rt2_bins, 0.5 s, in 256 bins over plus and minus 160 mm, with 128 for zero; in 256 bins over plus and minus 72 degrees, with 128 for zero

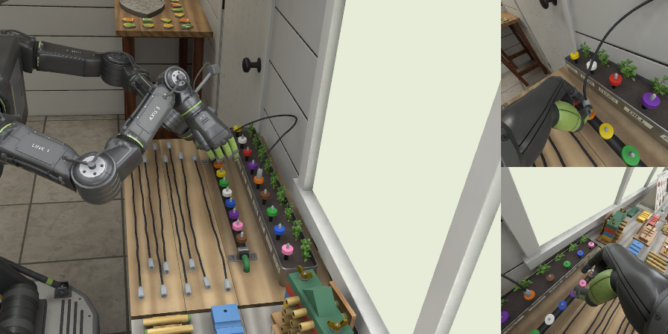R 613 -251 228, 43 21 -88, 40 -92 -2, 15, tips 15 26 124, 15 68 125, 6 44 74, -10 40 66, -21 40 59. L 630 -9 68, 42 -19 -89, -41 -91 0, 0, tips 23 -49 118, 14 -68 126, 7 -45 63, -10 -43 55, -22 -42 50. Base. Camera 341 -1418 936, 23 82 -53, 97 -22 9

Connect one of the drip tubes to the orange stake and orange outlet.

0 128 128 128 128 128 128 216 128 128 128 128 128 128 128 128 128 128 128 128 128 128 128 127 126 129 128 128 128 255 125 141 140 124 115 142 127 128 127 128 128 128 128 128 128 128 128 128
